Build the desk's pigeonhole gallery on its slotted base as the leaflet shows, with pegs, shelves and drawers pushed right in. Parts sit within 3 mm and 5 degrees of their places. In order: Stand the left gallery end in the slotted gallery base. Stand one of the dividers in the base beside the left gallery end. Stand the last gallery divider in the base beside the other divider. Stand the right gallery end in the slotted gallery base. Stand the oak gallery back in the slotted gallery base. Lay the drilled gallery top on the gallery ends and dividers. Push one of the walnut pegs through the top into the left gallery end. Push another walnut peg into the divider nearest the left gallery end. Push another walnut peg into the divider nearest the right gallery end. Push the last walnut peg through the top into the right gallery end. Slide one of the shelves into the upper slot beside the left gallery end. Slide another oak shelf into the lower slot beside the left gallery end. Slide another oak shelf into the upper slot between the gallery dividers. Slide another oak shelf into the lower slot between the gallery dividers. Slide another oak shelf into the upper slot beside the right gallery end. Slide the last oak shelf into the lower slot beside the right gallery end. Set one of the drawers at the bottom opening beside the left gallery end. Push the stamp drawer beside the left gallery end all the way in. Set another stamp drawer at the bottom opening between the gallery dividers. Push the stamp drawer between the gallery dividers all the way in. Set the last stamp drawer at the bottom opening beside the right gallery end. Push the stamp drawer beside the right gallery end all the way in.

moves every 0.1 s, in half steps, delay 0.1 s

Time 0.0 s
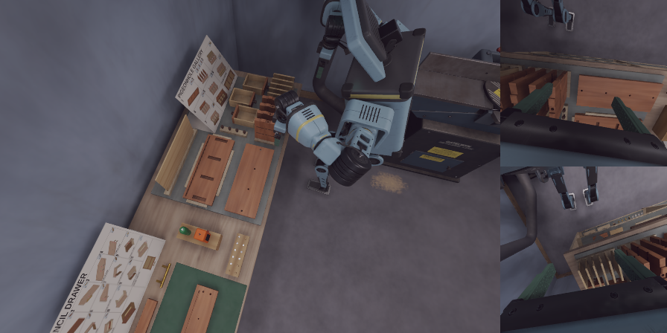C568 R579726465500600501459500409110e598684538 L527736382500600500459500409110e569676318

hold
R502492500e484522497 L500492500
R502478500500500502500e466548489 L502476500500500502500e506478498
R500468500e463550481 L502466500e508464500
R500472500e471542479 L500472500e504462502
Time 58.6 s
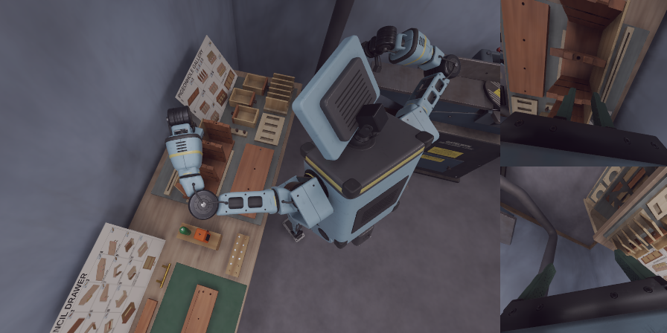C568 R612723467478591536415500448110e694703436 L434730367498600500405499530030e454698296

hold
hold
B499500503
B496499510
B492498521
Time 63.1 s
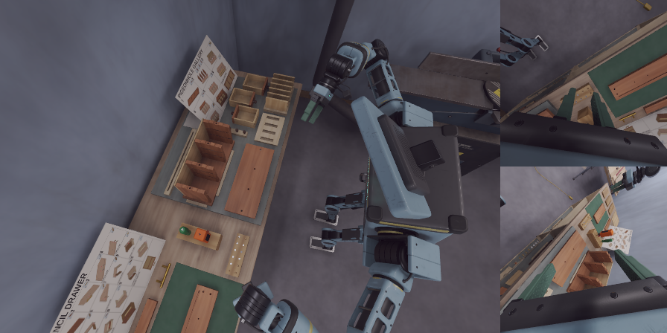C568 R548700373454556431453419465110e626701457 L494730226499600499411499455030e558698189

R510388442414512461500e490498498
R506384454410510455500e490498498
R501382470410506449500e492496500
R498382488410504445500e492494498
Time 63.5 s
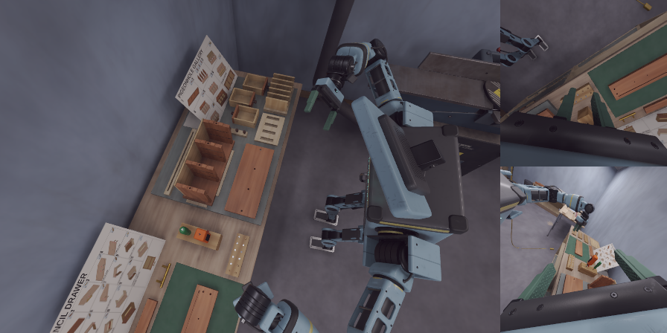C568 R550676360456517412430432522110e624700457 L494730226499600499411499455030e558698189

R490386504410502443500
R483394519410500441500
R475406531410498437500
R470418541410496437500
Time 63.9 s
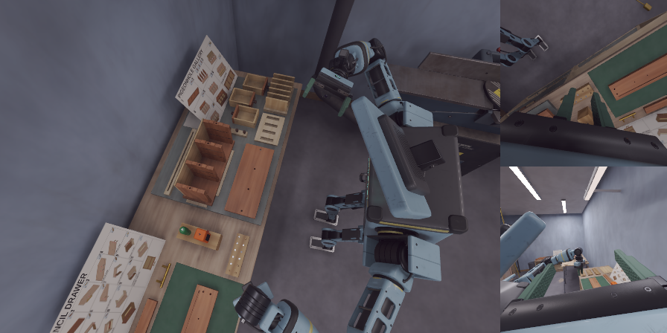C568 R548651360452476415414494550110e622699456 L494730226499600499411499455030e558698189

R462434549412496437500
R456452556414496437500
R454470558416494439500
R454488558420496443500e488498498
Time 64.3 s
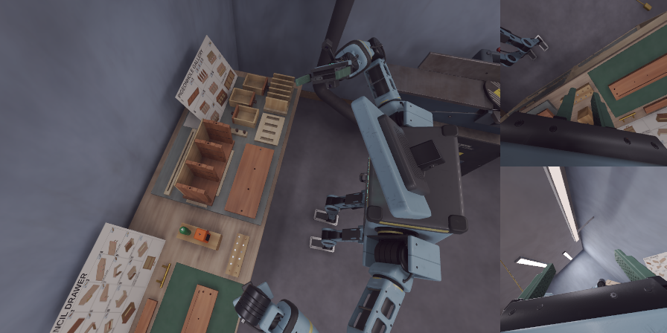C568 R540636370436452439427563527110e620697455 L494730226499600499411499455030e558698189

R454504558424498445500e490494496
R458516552426500449500e492492498
R462528547430500451500e490494498
R468536543436502454500e492494498
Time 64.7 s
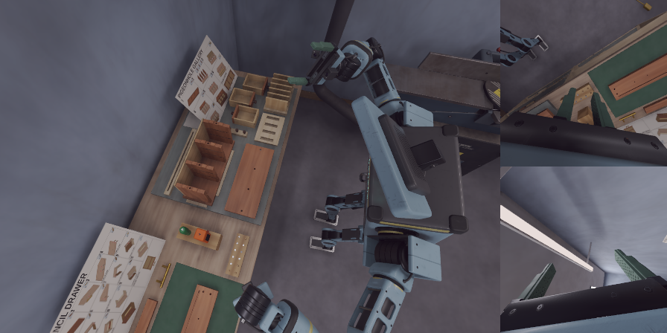C568 R530636383417455466461589478110e618697455 L494730226499600499411499455030e558698189

R471542539440504456500e492494498
R479544533447506462500e492494496
R485546527453508464500e492494498
R489546522457508468500e492494496
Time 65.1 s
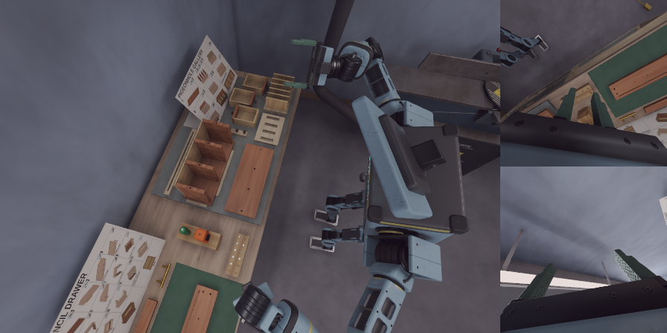C568 R523646392404476487490575435110e616696454 L494730226499600499411499455030e558698189

R493542518463508471500e494494498
R495540514469508475500e494496498
R498534512475508479500e496496500
R500528510479506483500
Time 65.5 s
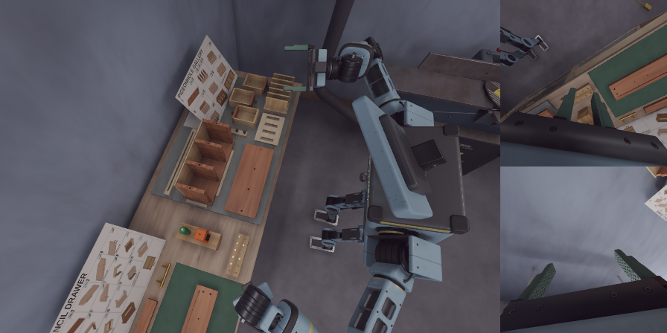C568 R522654396400493496499557418110e616695454 L494730226499600499411499455030e558698189

R502520506486504489500
R500514504490504492500
R500508502
R500502500498500498500
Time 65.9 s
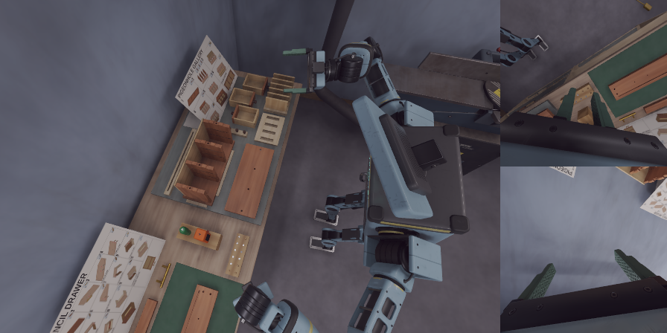C568 R522659397400502500501547411110e615695453 L494730226499600499411499455030e558698189

hold
hold
hold
R496510496500502496500 L498504508500502504500
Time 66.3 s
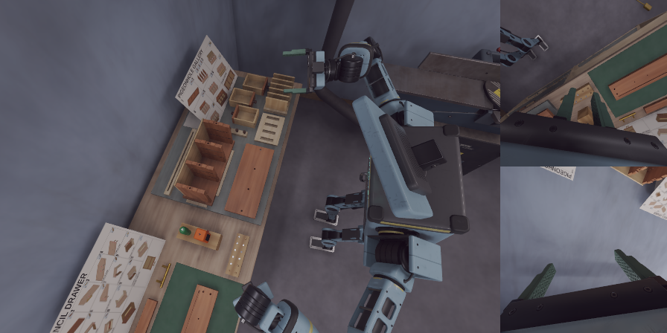C568 R522660397400503500501546411110e615695453 L494730226499600499411499455030e558698189

R490522490496504492500 L499508518498504508500
R481542483491508486500 L497514532497508514500
R475562475487512480500 L494518546497512520500
R469578467483516477500e443488472 L492524560497514526500
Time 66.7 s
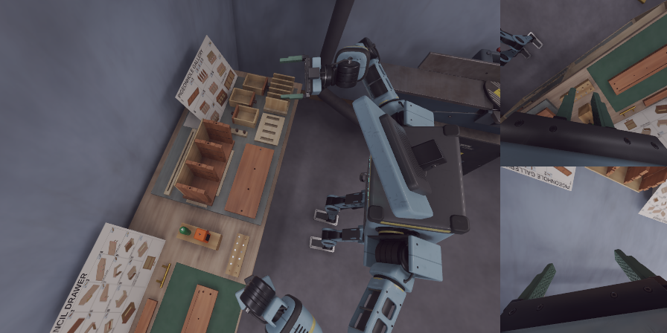C568 R519667395401511505500541409110e611694452 L493733231491600498409491459030e558698189

R467584463481518475500 L491528568497516530500
R467584463483518473500 L493528568495516530500
R467584463483516471500 L493524570495516532500
R467588463481516471500 L493526572497516532500
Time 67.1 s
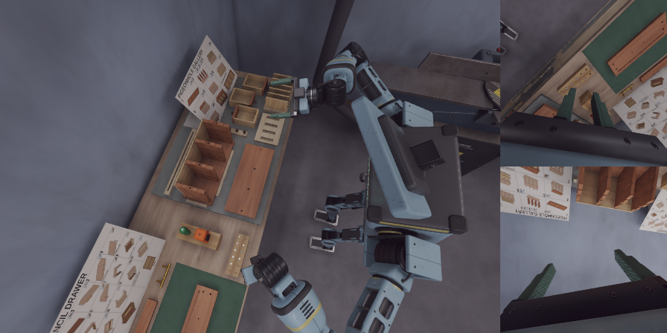C568 R512685387406532514495529404110e597693445 L492739246469595497410469471030e557700189

R467586461481518473500e440508456 L493526572497516530500e482500511
R469586461481518473500e442510454 L493526570495516530500e481498517
R469586461481516473500e444518452 L493524570495518532500
R469586461481516473500e446522450 L493526572495518530500
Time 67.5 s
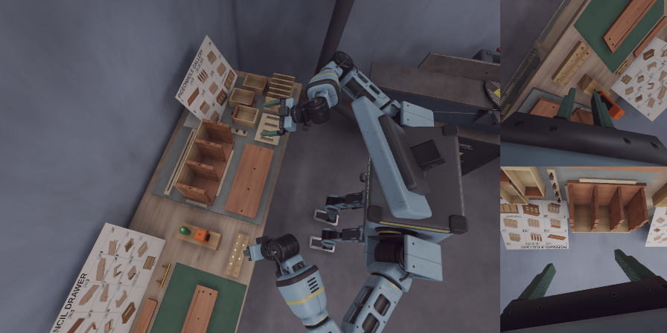C568 R504704378418553520487516402110e584695435 L490744262447585499417447483030e553701192

R468584459481516473500e450524450 L493524572495516530500
R466588459483516473500e454530452 L495524572497516530500
R464592459483516475500e456536450 L497526572497518532500
R463594461485514479500e462542451 L499526574495518532500
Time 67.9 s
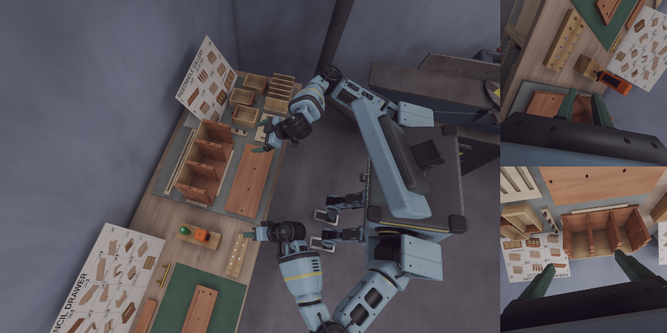C568 R497724369433572520477506403110e573701425 L489750278429570505430429496030e546703199

R459592466487510484500e468544455 L503524576497516530500
R455594472492508488500e472544457 L513526580499516532500
R453596476494506490500e476546457 L523534581499518532500
R449592478e480544459 L533532583503518530500
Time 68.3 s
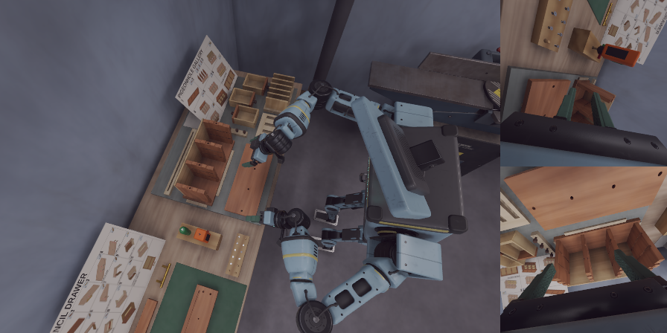C568 R487745362445581519469501405110e565710414 L491756295415551514449414505030e537708211

R449590482498500500500e484544461 L543534582505518530500
R453586486e486542460 L553540578505516528500
R459568488 L557536576507516526500
R472550491 L561536576507516524500
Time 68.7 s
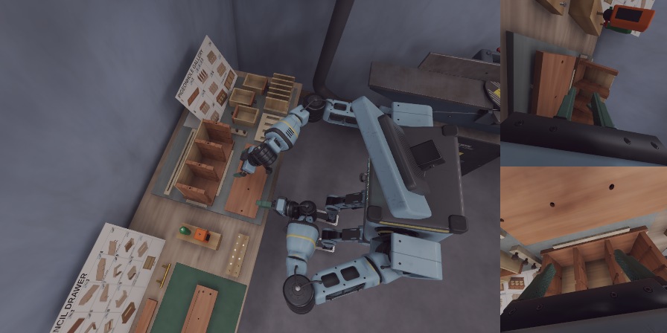C568 R477764358446582519468501405110e561720404 L501764313409531527469405507030e530719227

R482530495 L563536574507514524500
R490516498 L565536574507514524500e497560588
R494508498 L563538572507516522500e509568578
L556532564507514520500e520580551
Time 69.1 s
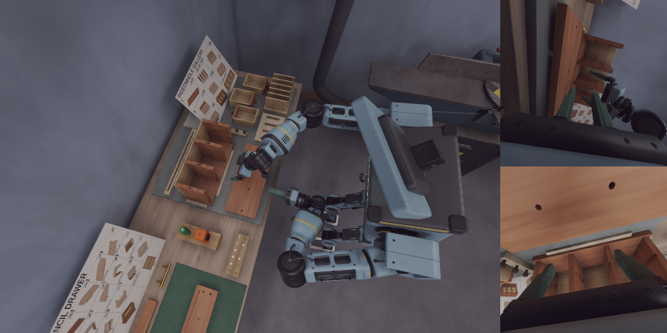C568 R473771357446582518469500405110e560724400 L515772330409513539488401504030e528733245

L546526550507510516500e527578531
L531518535504508512500e523556517
L521512521502506508500e516534507
L512508512e512524502
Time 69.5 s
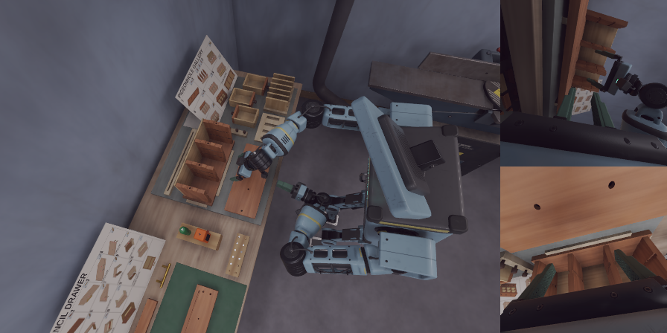C568 R473771357445582518469500405110e560724400 L524777339411501546499400500030e533748254

L504504506500502502500e508516498
R500502500 Le504510496
hold
hold
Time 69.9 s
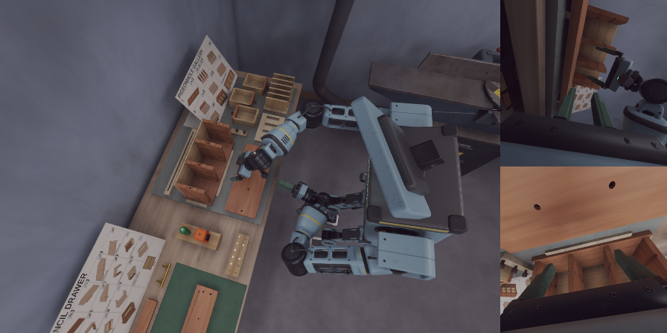C568 R473771357445582518469500405110e560725400 L525778341412500547500400500030e535752254

R494508500 L498506500500496500500
R486520501 L496516500500492500500
R474538499500498500500 L490528498498488500500e520532509
R468552497 L486536497498482500500e528546507
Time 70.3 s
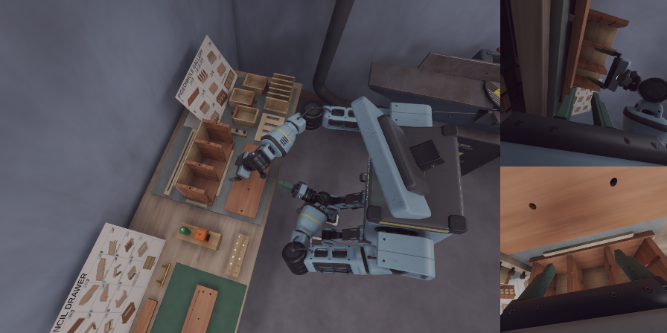C568 R471774357445582518469500405110e559726398 L524780341410500544500400500030e536754255

R476560497500498500500 L482538497500480500500e529542515
R490556496 L482534501500484502500
R510540494 L482520505498490502500
R528530491 L484510503
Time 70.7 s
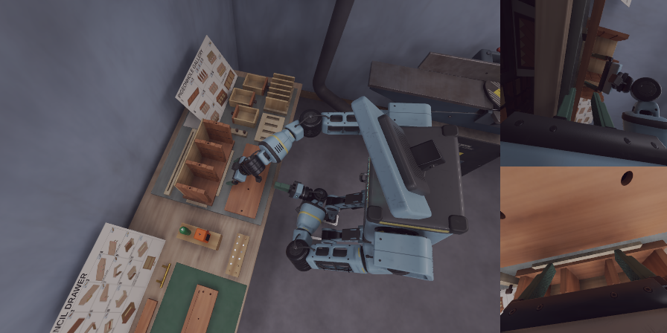C568 R467787356445582518470501405110e559732392 L520788341405499531501400501030e541763258

R542514488 L488502502500498498500
R553510484e509504534 L492502502
R559510482
R559510482
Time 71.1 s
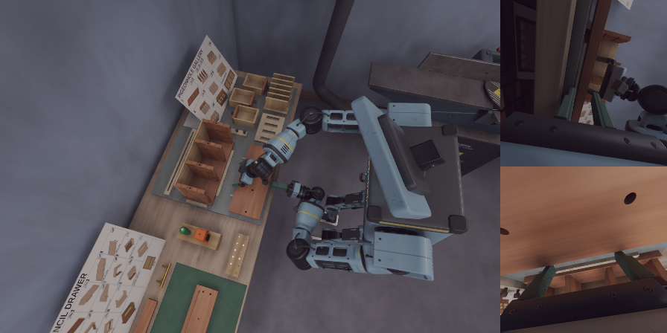C568 R475787354444581518470500405110e561733397 L518788341405500530500400501030e541762258

R559510482
R553512484
R545512484
R534512489
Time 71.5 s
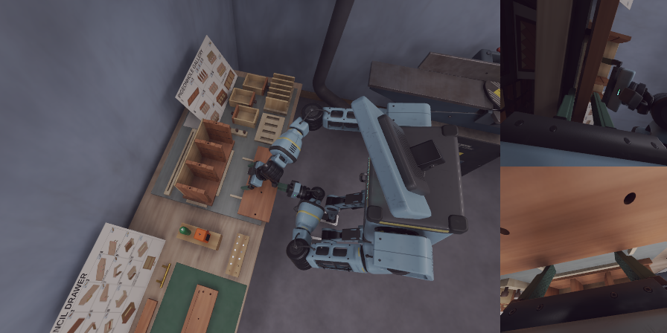C568 R485787351444581518471501404110e562734402 L518788341405500530500400501030e541763258

R522510493 L498498500
R512508498
R508508498
hold
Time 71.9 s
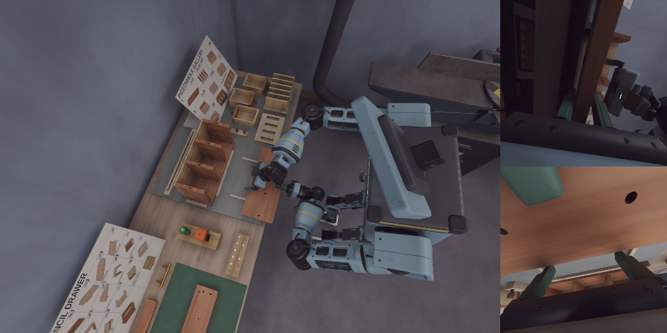C568 R489788350444581518470500405110e563735403 L518788341405500530500400501030e541762258

hold
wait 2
R502496500e498488500 L500500500500500500470
R498480500
R492448502
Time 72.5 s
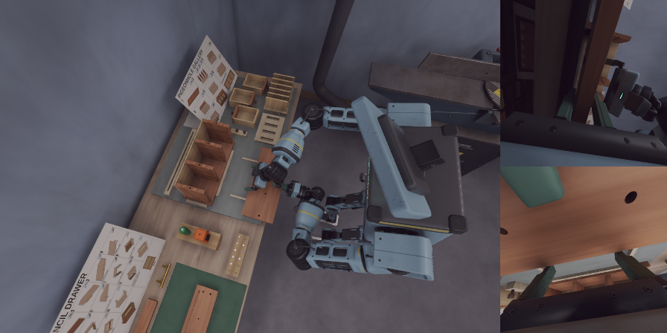C568 R489787350445581517470500405110e563734403 L518788341405500530500400501026e541762258

R490426506
R497414526
R508416548e510454546
R521428567e522458565
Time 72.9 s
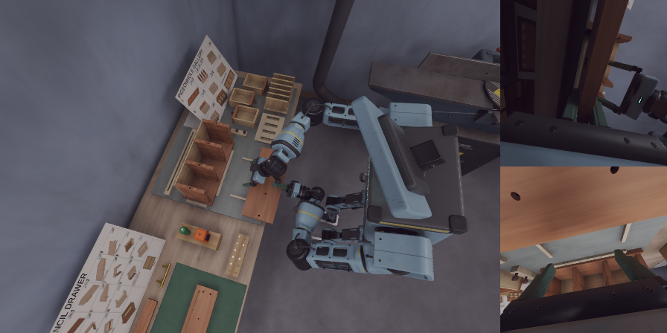C568 R488773352445582517470500405110e562727406 L518789341405501530500400501018e541762258

R531444581e535470575
R535450587e545474578
R537450589
R537450587
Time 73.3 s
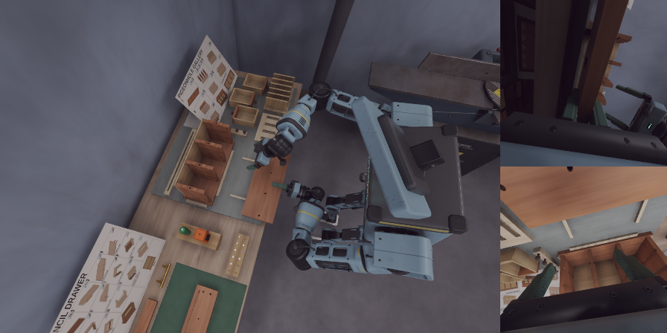C568 R494759369445582517470500405110e570719422 L518788341405501530500400501018e541762258

R537450587 L500498500
R537448587502498500500 L498488500
R537450585504498500500e560472556 L492474502
R535448575510492500500 L484452507
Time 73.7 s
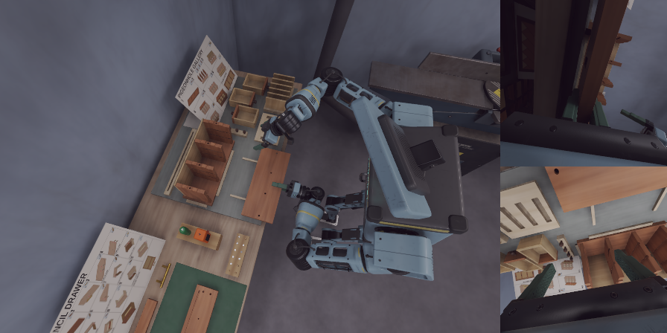C568 R503746391445581517471501404110e586713440 L517787342405501530500400502018e540761258

R532448561518486501460 L478432509e476466501
R521460533526482501460 L472416509502500504500e472456501
R510472506528480501460 L466404511e472452499
R504478490530478503460 L462400511e474448499
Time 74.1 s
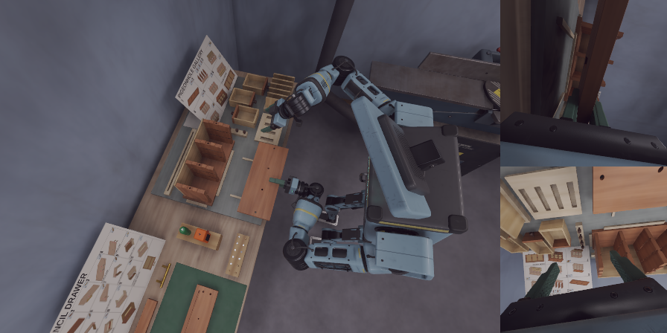C568 R509737402442578522480513403087e592709445 L513774343405501530500400502018e536755258

R503484486530478503467 L462404511e476450501
R503482484528480503500 L457408516e480450503
R503482484528478503500 L445416518e482450503
R501482486530478503500 L433424519e484452505
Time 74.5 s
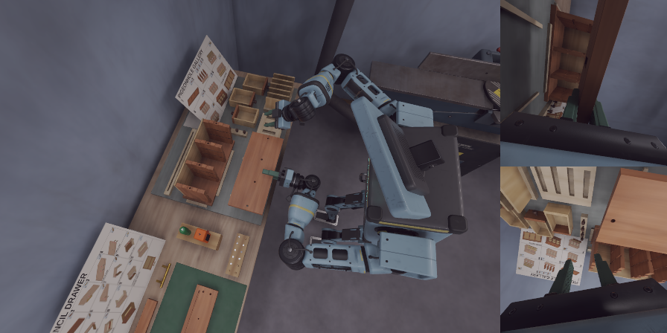C568 R510732399436572529496534406040e591706443 L504754346405500530500400502018e531744258

R501484486530478503500 L427436521e486458507
R503480484530478503500 L421446523e490464510
R503480482528478503500 L417458523e495470514
R503482482528478503500 L417478523e497480518
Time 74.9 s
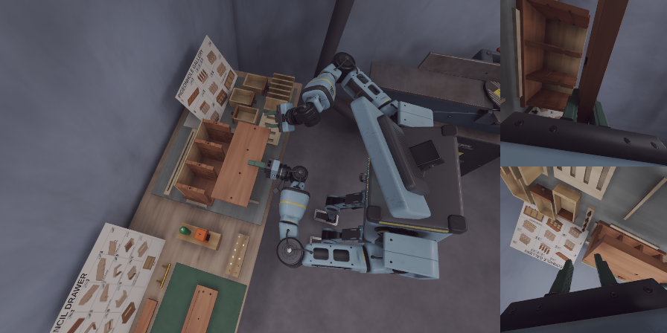C568 R510728395430563533510555417040e590703442 L488739351405500530500400501018e528734259

R503482484530478503500 L419496523e501490524
R503482484530478503500 L421504523e503496528
R503480484528480503500 L421504523e503496534
R503482482528478501500 L421510523e504498540
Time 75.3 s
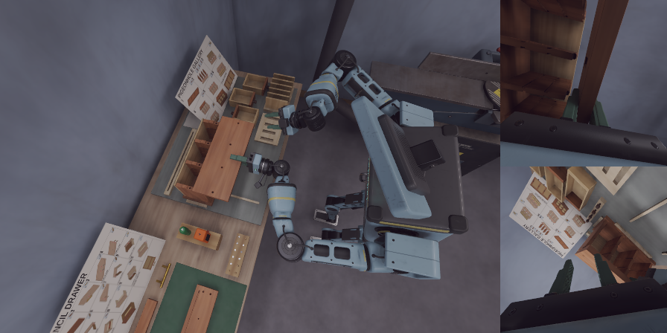C568 R511724392423554534521572434040e589699441 L470737357405499530501400501018e528731264

R503480482530478503500 L423508523
R503482482530478503500 L431506521502498500500
R503482482528478503500 L439506516
R503482482528478503500 L456506512500500502500
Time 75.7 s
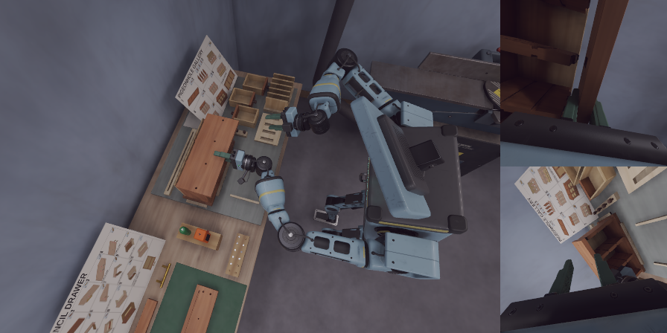C568 R511720388416545532529585457040e589696441 L452738362405500530500400501018e529730273

R503482482528478503500 L474504507
R503482482526480503500e508480500 L486500505
R503486486522484501500 L494500502
R504490490516488501500 L498500500
